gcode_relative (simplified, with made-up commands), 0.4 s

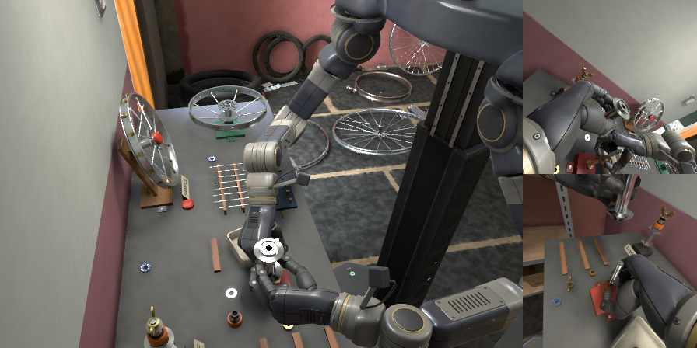R 452 48 911, -20 36 -91, 87 50 0, 10, tips 18 29 107, 18 64 108, 7 43 65, -10 41 58, -22 41 53. L 519 124 1059, -9 -99 -12, -100 9 0, 16, tips 16 -30 125, 24 -61 126, 6 -62 125, -10 -43 56, -22 -42 51. Base. Camera 749 489 1617, -39 -66 -64, -86 51 0

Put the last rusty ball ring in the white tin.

T1 G91 G1 X0.6 Y-0.2 Z50.5 A0.2 B0.3 C-0.1 S0.0
T1 M100 (middle) 0.0 1.0 -1.5
T1 M100 (ring) 0.1 0.8 -1.4
T1 M100 (little) -0.4 0.8 -1.8
T2 G91 G1 X0.0 Y0.0 Z0.0 A0.0 B0.0 C0.0 S1.2
